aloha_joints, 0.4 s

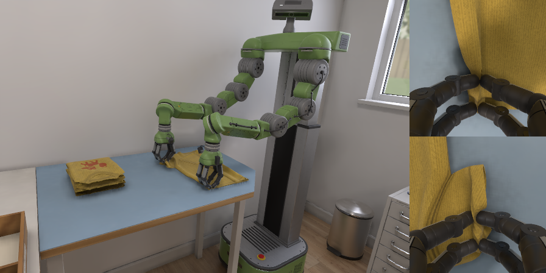R joints -6 35 16 45 140 119 146, 643 -135 822, 1 0 -100, 100 0 1, 0, tips 18 -10 144, 18 5 142, -18 7 143, -18 -7 143. L joints -4 9 44 47 137 124 141, 576 166 815, 1 0 -100, -100 -1 -1, 0, tips 18 9 143, 18 -6 142, -18 -7 143, -18 7 143. Torso joints 700. Base. Camera 1133 945 1282, -54 -80 -27, -84 54 7
[-0.063, 0.163, 0.770, 0.821, 2.392, 2.161, 2.461, 0.00, 0.018, 0.009, 0.143, 0.018, -0.006, 0.142, -0.018, -0.007, 0.143, -0.018, 0.007, 0.143, -0.110, 0.617, 0.287, 0.794, 2.441, 2.072, 2.552, 0.00, 0.018, -0.010, 0.144, 0.018, 0.005, 0.142, -0.018, 0.007, 0.143, -0.018, -0.007, 0.143, 0.700, 0.000, 0.000, 0.000]

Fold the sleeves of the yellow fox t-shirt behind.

[-0.066, 0.088, 0.822, 0.898, 2.384, 2.168, 2.458, 0.00, 0.018, -0.018, 0.127, 0.018, 0.030, 0.116, -0.018, 0.030, 0.117, -0.018, -0.029, 0.117, -0.117, 0.484, 0.431, 0.926, 2.348, 2.219, 2.469, 0.00, 0.018, 0.017, 0.127, 0.018, -0.029, 0.117, -0.018, -0.030, 0.116, -0.018, 0.030, 0.116, 0.700, 0.000, 0.000, 0.000]
